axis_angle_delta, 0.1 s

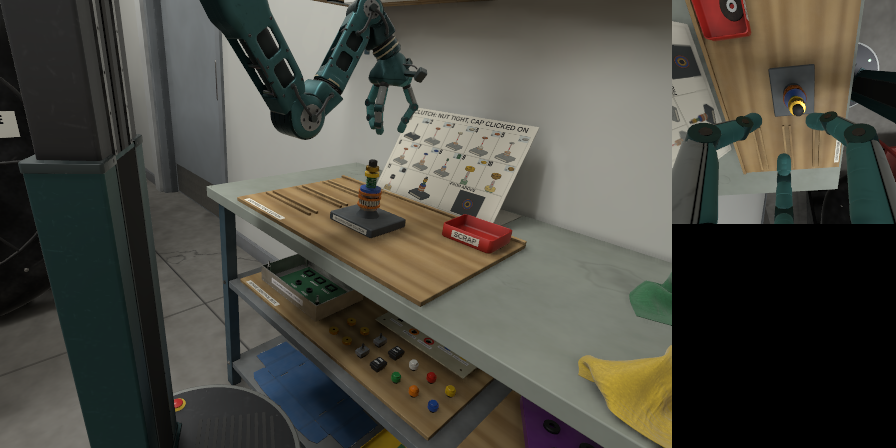R 459 178 259, 0 0 -100, -100 8 0, 60, tips 0 -38 153, 33 19 153, -33 19 152. Base. Camera 153 -738 398, 20 90 -38, 98 -19 6

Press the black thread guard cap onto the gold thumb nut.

done
